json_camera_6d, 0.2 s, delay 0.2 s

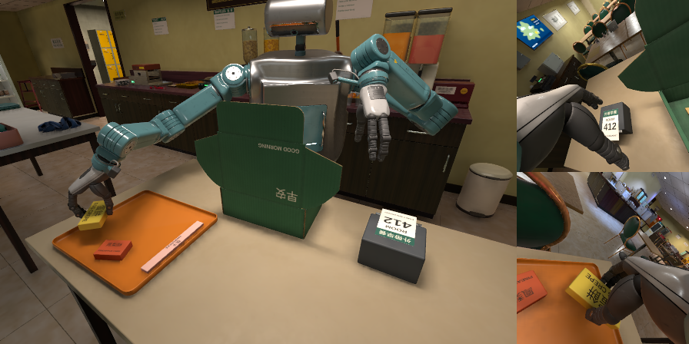R -446 111 685, 3 89 45, -98 12 -17, 47, tips 15 14 125, 21 75 125, 4 76 125. L 259 -63 599, 3 89 45, 2 -45 89, 96, tips 15 12 123, 21 -106 124, 4 -106 125. Base. Camera 458, -3 -89 -45
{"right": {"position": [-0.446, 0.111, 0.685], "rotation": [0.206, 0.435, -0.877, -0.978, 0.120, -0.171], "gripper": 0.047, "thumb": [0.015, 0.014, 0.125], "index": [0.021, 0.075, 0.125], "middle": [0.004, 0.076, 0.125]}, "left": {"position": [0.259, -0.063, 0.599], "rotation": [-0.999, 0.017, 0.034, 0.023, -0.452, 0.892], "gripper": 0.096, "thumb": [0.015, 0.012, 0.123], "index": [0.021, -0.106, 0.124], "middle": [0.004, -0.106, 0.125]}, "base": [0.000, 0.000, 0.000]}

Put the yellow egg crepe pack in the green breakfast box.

{"right": {"position": [-0.434, 0.095, 0.703], "rotation": [0.307, 0.420, -0.854, -0.951, 0.165, -0.261], "gripper": 0.032, "thumb": [0.015, 0.026, 0.124], "index": [0.021, 0.068, 0.124], "middle": [0.004, 0.072, 0.124]}, "left": {"position": [0.259, -0.063, 0.599], "rotation": [-0.999, 0.017, 0.034, 0.023, -0.452, 0.892], "gripper": 0.096, "thumb": [0.015, 0.012, 0.123], "index": [0.021, -0.106, 0.124], "middle": [0.004, -0.106, 0.125]}, "base": [0.000, 0.000, 0.000]}
